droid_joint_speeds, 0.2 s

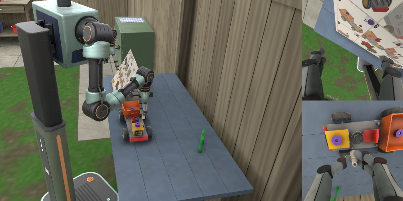R joints -17 9 125 11 -107 -52, 322 -255 957, 2 3 -100, 52 85 4, 5, tips 0 -11 145, 12 10 146, -12 11 146. L joints 20 16 88 15 -108 89, 515 335 990, 0 0 -100, 0 -100 0, 126, tips 0 75 145, 12 -74 147, -12 -74 147. Torso joints 883. Base. Camera -511 -1202 1778, 59 63 -51, 75 -67 4

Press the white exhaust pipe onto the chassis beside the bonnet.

[-0.01, -0.01, 0.00, -0.01, 0.01, 0.00, 1.00, 0.000, 0.000, 0.000, 0.000, 0.000, 0.000, 0.000, 0.000, 0.000, 0.00, 0.00, 0.00, 0.00, 0.00, 0.00, 0.00, 0.000, 0.000, 0.000, 0.000, 0.000, 0.000, 0.000, 0.000, 0.000, 0.000, 0.000, 0.000, 0.00]
